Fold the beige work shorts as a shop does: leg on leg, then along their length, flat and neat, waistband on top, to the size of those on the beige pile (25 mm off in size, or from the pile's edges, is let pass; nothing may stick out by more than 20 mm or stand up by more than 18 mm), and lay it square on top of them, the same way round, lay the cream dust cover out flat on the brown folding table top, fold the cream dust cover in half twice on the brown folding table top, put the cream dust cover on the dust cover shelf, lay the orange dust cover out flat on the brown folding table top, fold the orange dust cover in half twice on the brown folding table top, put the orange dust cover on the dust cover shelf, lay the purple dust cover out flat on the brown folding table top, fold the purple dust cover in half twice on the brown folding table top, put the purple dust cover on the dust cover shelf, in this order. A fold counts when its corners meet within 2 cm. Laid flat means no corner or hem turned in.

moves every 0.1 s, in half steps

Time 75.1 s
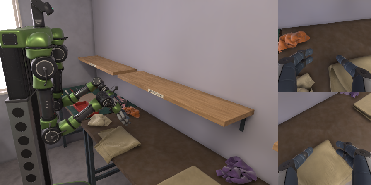C520 R479665569561579502503500400060t500461646i512538647m488538647e374659518 L461664636564574519528500404060t500539645i512462646m488462646e344657625

Re489476495 Le489474498
Re485470493 Le488468497
Re485462493 Le485460496
R497500500e483456493 Le482454496
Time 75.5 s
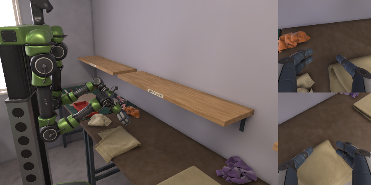C520 R479665568561579502503500400060t500461646i512538647m488538647e373654517 L462664636564574519528500404060t500539645i512462646m488462646e342653624

Re481450491 Le482448496
Re481446491 Le482444496
Re483444493 Le485442496
Re484442492 L497500500e485440496
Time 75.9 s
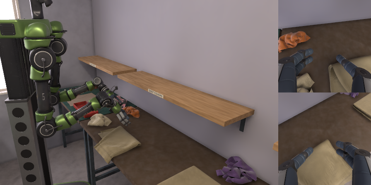C520 R479665568561579502503500400060t500461646i512538647m488538647e370646516 L462664636564574519528500404060t500539645i512462646m488462646e339645624

Re485442493 Le485440496
Re485442493 Le488440497
Re488442494 Le490440497
Re489442495 Le492440499
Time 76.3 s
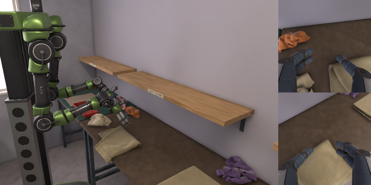C520 R479665568561579502503500400060t500461646i512538647m488538647e368637515 L461665636564574519528500404060t500539645i512462646m488462646e337635623

Re492442496 L497498500e493440497
Re493444497 Le494444499
Re495450496 L497498500e497450500
R497498500e496458498 Le497458500
